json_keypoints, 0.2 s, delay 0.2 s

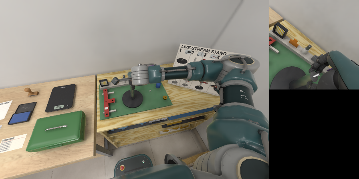R 500 -92 161, 3 -1 -100, 100 0 3, 17, tips 15 29 124, 23 62 126, 6 61 125, -10 43 56, -22 42 50. Base. Head -13 53. Camera 126 -20 632, 58 -13 -80, -22 -97 0
{"arm": {"points": [496.3, -90.5, 280.4, 481.3, -91.7, 160.0, 518.3, -91.8, 161.0], "thumb": [15.1, 29.5, 124.1], "index": [23.5, 62.3, 125.9], "middle": [5.5, 60.7, 125.0], "ring": [-10.1, 43.2, 55.7], "little": [-22.0, 42.1, 50.4]}, "base": [0.0, 0.0, 0.000], "head": [-0.226, 0.926]}

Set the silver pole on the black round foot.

{"arm": {"points": [496.5, -89.4, 278.2, 489.7, -85.7, 157.9, 508.5, -97.2, 158.6], "thumb": [17.1, 45.6, 119.0], "index": [21.5, 50.1, 121.9], "middle": [5.5, 54.8, 122.6], "ring": [-10.4, 42.6, 56.0], "little": [-21.5, 41.8, 51.1]}, "base": [0.0, -0.1, 0.000], "head": [-0.225, 0.926]}
